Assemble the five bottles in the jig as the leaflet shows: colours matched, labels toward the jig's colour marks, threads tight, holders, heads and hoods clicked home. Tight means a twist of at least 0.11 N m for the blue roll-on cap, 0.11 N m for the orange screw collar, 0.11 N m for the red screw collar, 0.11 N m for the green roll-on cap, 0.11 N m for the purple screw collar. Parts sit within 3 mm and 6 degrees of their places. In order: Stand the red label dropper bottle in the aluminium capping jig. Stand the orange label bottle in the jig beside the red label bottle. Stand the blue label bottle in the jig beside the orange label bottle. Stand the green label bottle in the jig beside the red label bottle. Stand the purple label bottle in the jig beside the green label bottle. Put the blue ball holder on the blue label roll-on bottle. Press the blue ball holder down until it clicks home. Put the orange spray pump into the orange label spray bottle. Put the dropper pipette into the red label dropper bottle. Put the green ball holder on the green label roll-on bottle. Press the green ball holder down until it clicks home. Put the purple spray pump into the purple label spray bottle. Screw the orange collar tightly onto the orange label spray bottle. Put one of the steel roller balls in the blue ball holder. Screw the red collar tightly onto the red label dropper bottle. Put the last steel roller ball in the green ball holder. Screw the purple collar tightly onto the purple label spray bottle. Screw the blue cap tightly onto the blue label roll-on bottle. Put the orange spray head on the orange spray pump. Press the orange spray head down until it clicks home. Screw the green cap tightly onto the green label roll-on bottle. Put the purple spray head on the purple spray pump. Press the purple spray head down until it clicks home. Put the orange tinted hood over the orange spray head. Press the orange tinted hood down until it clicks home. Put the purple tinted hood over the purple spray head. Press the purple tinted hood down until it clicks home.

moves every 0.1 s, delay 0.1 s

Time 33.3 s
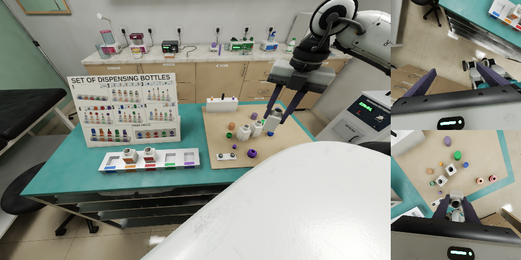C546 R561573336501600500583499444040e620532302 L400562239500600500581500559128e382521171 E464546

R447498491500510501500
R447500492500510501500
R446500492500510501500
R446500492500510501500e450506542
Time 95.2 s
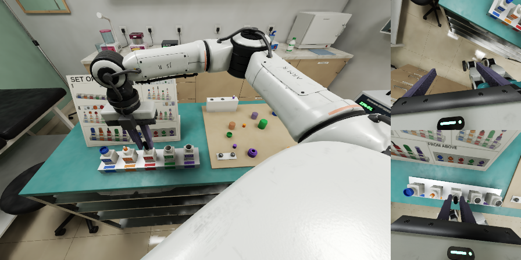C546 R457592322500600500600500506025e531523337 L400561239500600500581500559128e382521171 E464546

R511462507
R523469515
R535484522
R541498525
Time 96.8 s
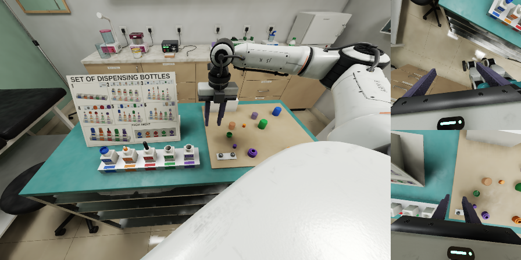C546 R523598354499600499600501506041e596533328 L400561239500600500581500559128e382521171 E464546

R541520505
R531515503
R519509500
R509504500
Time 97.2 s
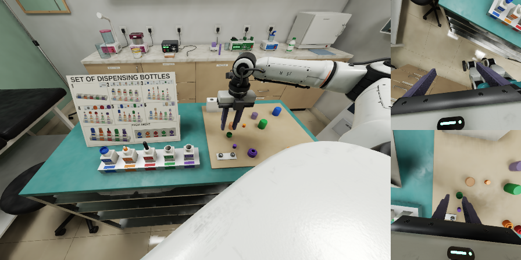C546 R539606356499600499600501506041e606536320 L400561239500600500581500559128e382521171 E464546

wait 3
R500500500
hold
hold
R500505499
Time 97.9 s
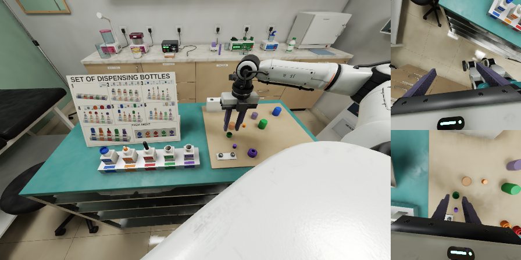C546 R540606356500600499600500506041e606536320 L400561239500600500581500559128e382521171 E464546

R500511499501500500500
R500516500
R501519500
R500517500
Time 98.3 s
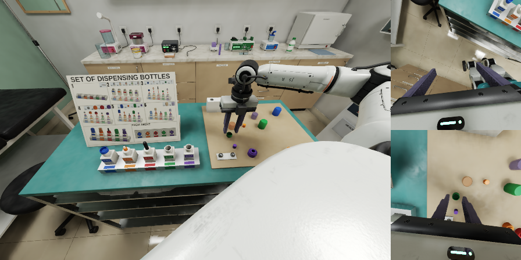C546 R540613356500600500600500506041e606537320 L400561239500600500581500559128e382521171 E464546

R500512500
R500506500
hold
hold
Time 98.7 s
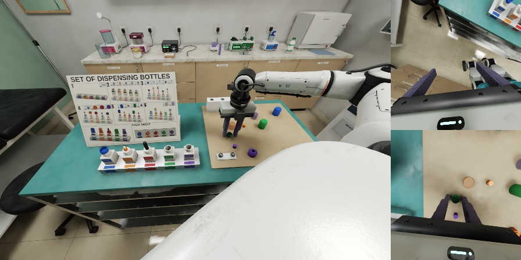C546 R540616356500600500600500506041e606537320 L400561239500600500581500559128e382521171 E464546

R500500500500500500479
hold
hold
hold
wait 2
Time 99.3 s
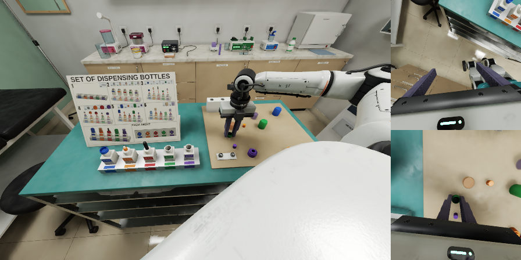C546 R540616356500600500600500506026e606537320 L400561239500600500581500559128e382521171 E464546

hold
R500500500500500500494
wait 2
R498491499
R493483497
R479478490
R465476483
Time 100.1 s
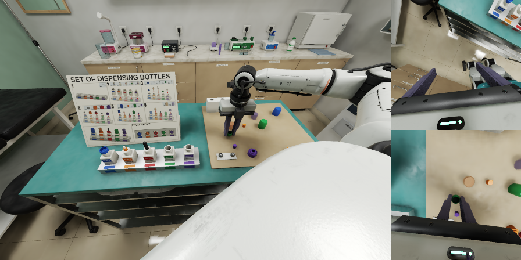C546 R538611355500600500600500506026e604536322 L399561239500600500581500559128e382521171 E464546

R458476479e474490520
R456477478e468486522
R455478477
R455479477
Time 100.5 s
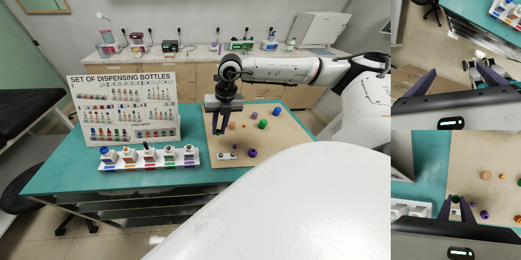C546 R519600345500600501600500506026e591531331 L400561239500600500581500559128e382521171 E464546

R454479477
R454479477
R453484477
R453490477e452487510
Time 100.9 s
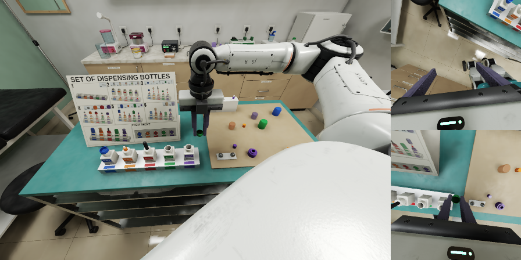C546 R496591334500600501600500506026e571526338 L400561239500600500581500559128e382521171 E464546

R453496476
R455500478
R465502483
R478501489
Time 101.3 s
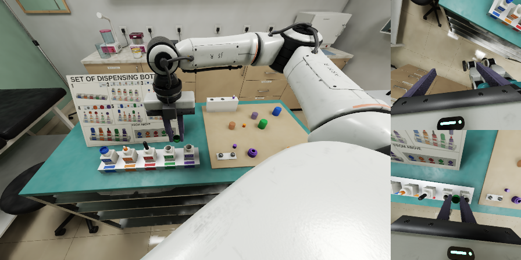C546 R479590325501600500600499506026e551523340 L400561239500600500581500559128e382521171 E464546

R490500495
hold
hold
hold
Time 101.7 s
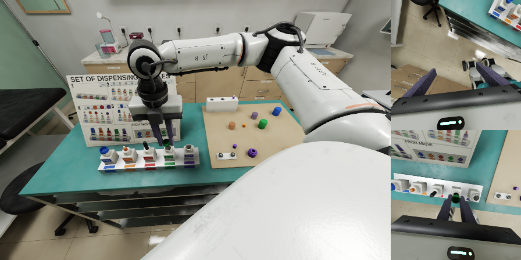C546 R475590323500600500600500506026e548523340 L400561239500600500581500559128e382521171 E464546

hold
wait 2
R500505501
R500509502
R500512501
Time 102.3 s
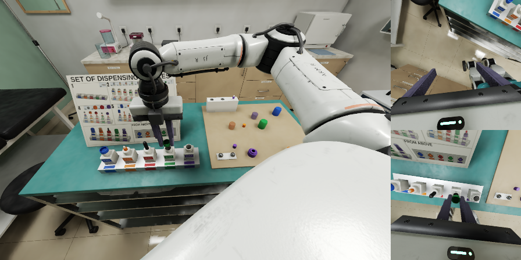C546 R475592323500600500600500506026e549524340 L400561239500600500581500559128e382521171 E464546

R500513500
R500511500
R500508500
R501507500
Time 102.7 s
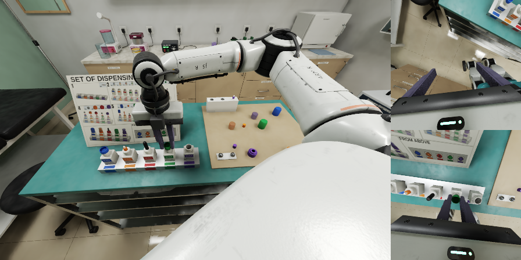C546 R475595324499600501600501506026e548526341 L399561239500600500581500559128e382521172 E464546

hold
hold
R501504500
R500501500499500499513
hold
